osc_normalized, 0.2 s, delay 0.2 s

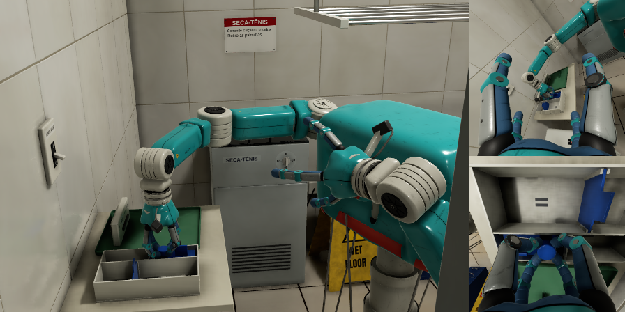R 589 -160 54, -1 2 -100, 35 -94 -2, 20, tips 0 -17 119, 17 0 120, 0 16 119, -17 0 119. L 419 156 334, -1 -99 -14, -100 0 3, 126, tips 0 73 123, 73 0 123, 0 -73 123, -73 0 123. Base. Camera 922 776 638, -46 -82 -34, -87 50 -2

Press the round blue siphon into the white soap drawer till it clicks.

[0.000, 0.000, 0.017, 0.000, 0.000, 0.000, 0.65, 0.000, -0.203, 0.162, 0.264, 0.000, 0.272, 0.000, 0.259, 0.264, -0.260, 0.000, 0.271, 0.000, 0.000, 0.000, 0.000, 0.000, 0.000, -1.00, 0.000, 0.000, 0.000, 0.000, 0.000, 0.000, 0.000, 0.000, 0.000, 0.000, 0.000, 0.000, 0.000, 0.000, 0.000]
